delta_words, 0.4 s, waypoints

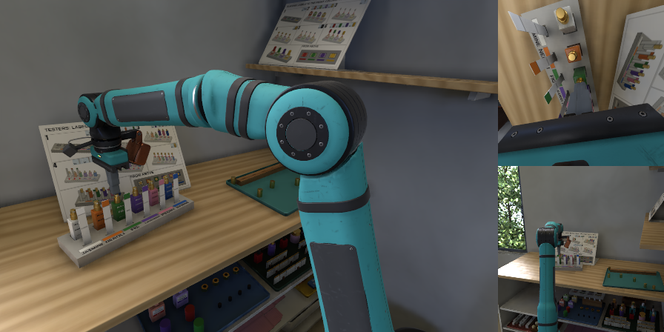R -362 363 656, 0 100 0, -79 0 61, 0. Camera 488, 2 38 92, 100 -5 0

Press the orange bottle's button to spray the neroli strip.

R left 30 up 6 near 41 tipaway 0
